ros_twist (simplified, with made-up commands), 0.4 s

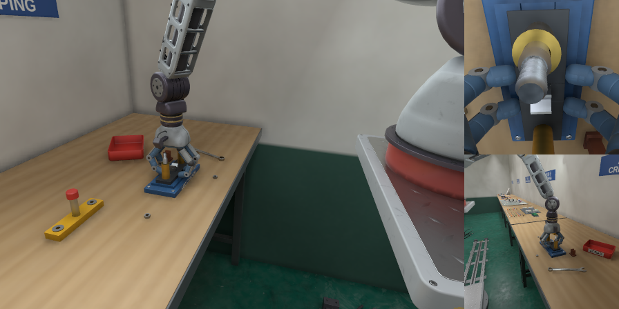R 700 -299 21, 0 0 -100, 100 -1 0, 42, tips 19 -30 131, 18 29 131, -18 29 131, -18 -30 131. Base. Camera 369 401 416, 21 -89 -40, -97 -24 4

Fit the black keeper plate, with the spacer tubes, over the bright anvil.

twist: {linear: {x: 0.012, y: 0.025, z: 0.132}, angular: {x: 0.00, y: 0.00, z: 0.00}}
gripper: {position: 0.065}
thumb: {thumb_x: 0.000, thumb_y: -0.027, thumb_z: 0.028}
index: {index_x: 0.000, index_y: 0.031, index_z: 0.027}
middle: {middle_x: 0.000, middle_y: 0.030, middle_z: 0.027}
ring: {ring_x: 0.000, ring_y: -0.028, ring_z: 0.027}
cmd_vel: {linear: {x: 0.000, y: 0.000}, angular: {z: 0.000}}
